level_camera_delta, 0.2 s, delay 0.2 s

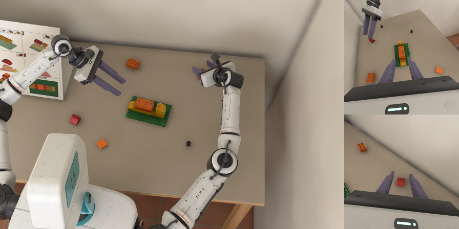R 151 1457 930, -33 69 65, 89 0 45, 54. L -161 1381 793, 68 71 -19, -27 0 -96, 42. Base. Camera 1520, 2 90 44, 100 -2 0

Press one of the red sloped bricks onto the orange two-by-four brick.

R502533501 L500500500 B500500500
